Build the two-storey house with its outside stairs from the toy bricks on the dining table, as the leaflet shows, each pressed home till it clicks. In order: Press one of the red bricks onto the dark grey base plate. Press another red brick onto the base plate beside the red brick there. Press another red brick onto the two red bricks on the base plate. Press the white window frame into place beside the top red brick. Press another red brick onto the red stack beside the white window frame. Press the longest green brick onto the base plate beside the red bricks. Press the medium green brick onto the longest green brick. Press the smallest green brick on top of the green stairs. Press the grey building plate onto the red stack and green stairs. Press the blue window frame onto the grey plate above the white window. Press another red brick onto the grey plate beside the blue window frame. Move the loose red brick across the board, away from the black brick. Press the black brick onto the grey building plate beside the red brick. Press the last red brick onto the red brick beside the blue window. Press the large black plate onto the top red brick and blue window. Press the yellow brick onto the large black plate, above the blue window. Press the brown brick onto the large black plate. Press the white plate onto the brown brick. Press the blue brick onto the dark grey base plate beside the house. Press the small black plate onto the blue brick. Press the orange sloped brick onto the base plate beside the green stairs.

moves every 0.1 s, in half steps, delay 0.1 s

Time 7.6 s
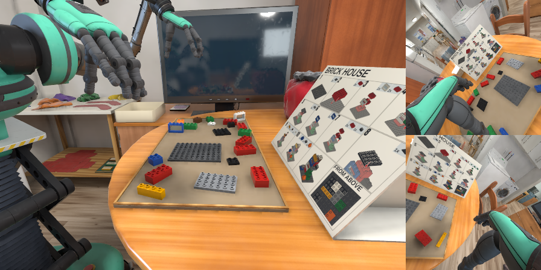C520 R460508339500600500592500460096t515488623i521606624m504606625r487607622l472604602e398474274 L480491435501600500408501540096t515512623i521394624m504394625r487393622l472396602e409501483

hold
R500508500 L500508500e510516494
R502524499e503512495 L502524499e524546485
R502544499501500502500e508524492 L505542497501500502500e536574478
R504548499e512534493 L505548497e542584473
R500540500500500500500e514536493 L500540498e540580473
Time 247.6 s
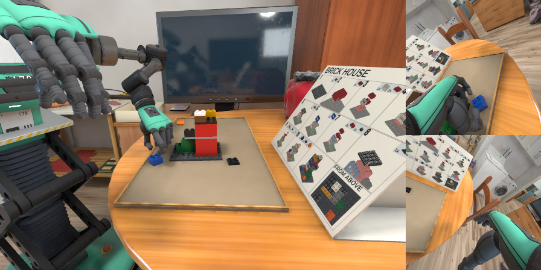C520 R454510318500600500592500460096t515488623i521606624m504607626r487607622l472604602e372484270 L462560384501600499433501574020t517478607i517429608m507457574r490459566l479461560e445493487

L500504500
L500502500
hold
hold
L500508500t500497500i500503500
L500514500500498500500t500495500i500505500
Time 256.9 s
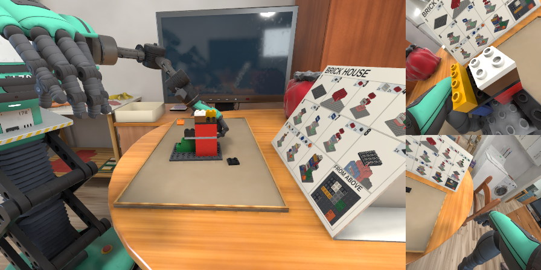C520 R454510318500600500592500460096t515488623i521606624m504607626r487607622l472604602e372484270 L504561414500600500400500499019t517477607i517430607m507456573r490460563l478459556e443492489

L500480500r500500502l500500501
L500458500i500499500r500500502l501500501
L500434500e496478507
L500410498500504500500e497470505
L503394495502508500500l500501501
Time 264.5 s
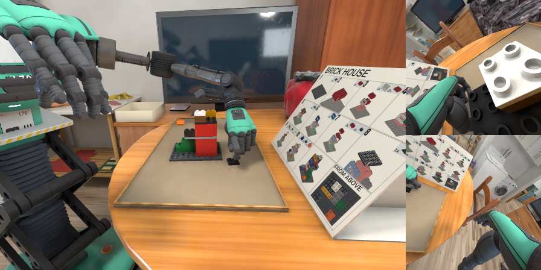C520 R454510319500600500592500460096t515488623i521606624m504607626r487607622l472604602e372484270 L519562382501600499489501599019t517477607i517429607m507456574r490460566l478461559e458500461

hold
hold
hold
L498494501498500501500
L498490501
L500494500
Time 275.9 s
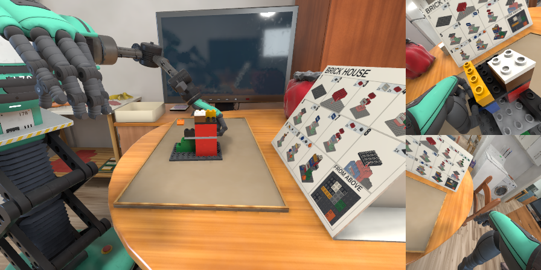C520 R454510318500600500592500460096t515488623i521606624m504607626r487607622l472604602e372484270 L504560414499598483400499503011t518472606i518436607m507455563r490457556l478458551e438490495

Lm500501506l500501503
Lm500500506r500503504l501503504
L500492500t499504500i499496500m499500506r500501505l501502505
L500480500m499500505r500501505l500500503
L493474513502490500500r500499503l500499503
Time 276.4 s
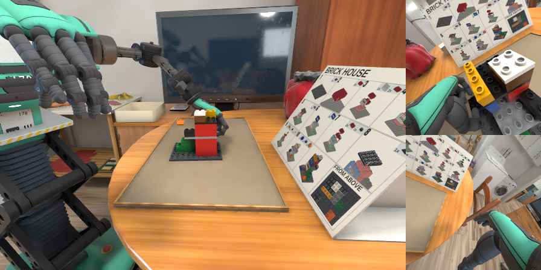C520 R454510318500600500592500460096t515488623i521606624m504607626r487607622l472604602e372484270 L504560414499598483400499503018t517477606i517430607m507456569r490460561l478461555e438490495

L478480538506474501500r500500502l501500502
L466488562510458502500m500500501l501500501
L456496578511446505500l501500501
L452502585513440505500l500500501
L451506589515436506500
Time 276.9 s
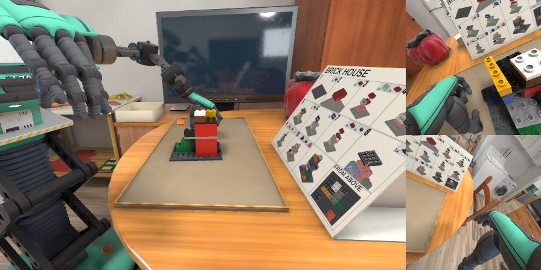C520 R454510318500600500592500460096t515488623i521606624m504607626r487607622l472604602e372484270 L499555423501599487402499482023t516480606i517427607m506456574r490460566l479461559e433488499

L452506591515436508500
L452506591512436509500
L452506591512436509500
L450506591512436511500
L450506591509438513500
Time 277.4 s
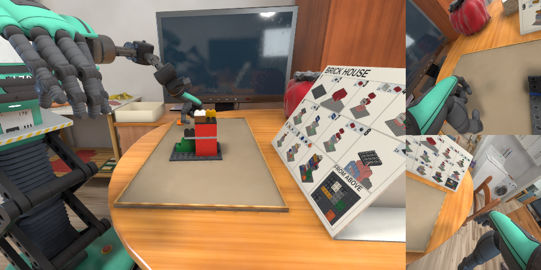C520 R454510318500600500592500460096t515488623i521606624m504607626r487607622l472604602e372484270 L486557448499600498429498429023t516480606i517427607m506456574r490460566l479461560e427487503

L452504591509438515500
L454504592509436515500
L454506592507438514500
L459508582507444512500
L464506567506454510500e479502511
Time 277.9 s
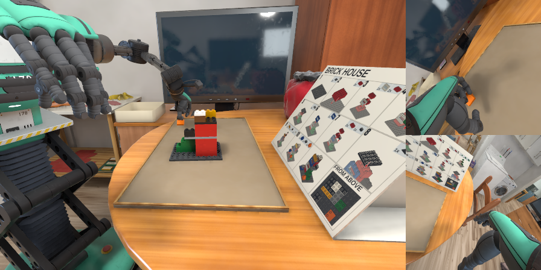C520 R454510318500600500592500460096t515488623i521606624m504607626r487607622l472604602e372484270 L474558470488599501476498403023t516480606i517427607m506456574r490460566l479461560e419485506

L477506544504470507500
L491508520501486504500
L499508504
L500508500
L500506500
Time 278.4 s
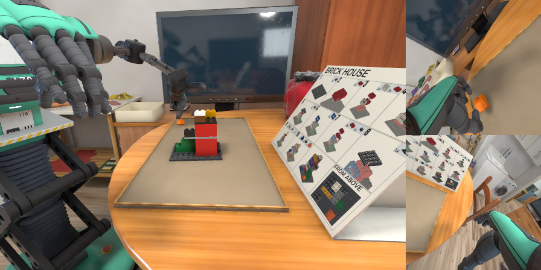C520 R454510318500600500592500460096t515488623i521606624m504607626r487607622l472604602e373485270 L468560480483599500499500400023t516480606i517427607m506456574r490460566l479461560e416485508

hold
hold
hold
L500504500
L500510498502498500500
L500518500
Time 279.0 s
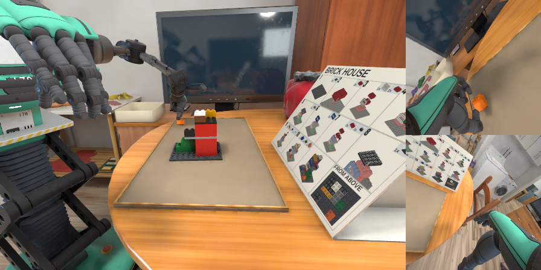C520 R454510318500600500592500460096t515488623i521606624m504607626r487607622l472604602e373485270 L469561480483599500499500400023t516480606i517427607m506456574r490460566l479461560e417485508

L500526500
L500526500
L500522500
L500514500
L498508500
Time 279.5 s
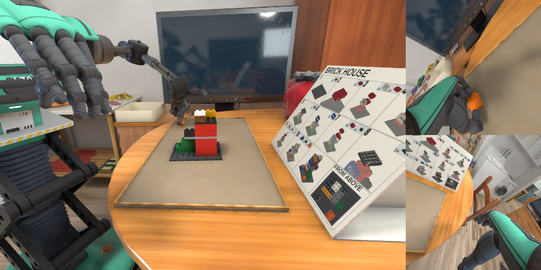C520 R454510318500600500592500460096t515488623i521606624m504607626r487607622l472604602e373485270 L469567480483598501500501400023t516480606i517427607m506456574r490460566l479461560e419486507

L498504500
hold
hold
Lt501495500i501505500
hold
Li501505500
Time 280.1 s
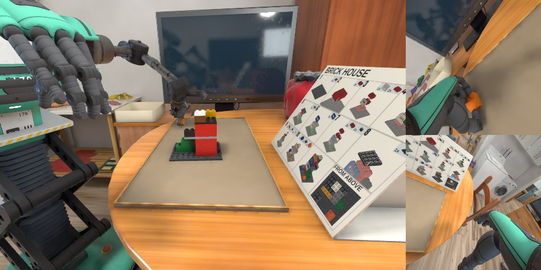C520 R454510318500600500592500460096t515488623i521606624m504607626r487607622l472604602e373485270 L469567480483599501500501400019t517478606i517430607m506456573r490460566l479461560e419486507

Lt500498500i500505500
Lt500503500i500502500
Lt500498499i500504499m500500499r500500499l500500499
Lt501492497i502509496m500500497r500500497l500500497
Lt501487496i502512494l501500497
Lm500500497r500500497
Lt501486495i502515494m500500497r500500497l501499498
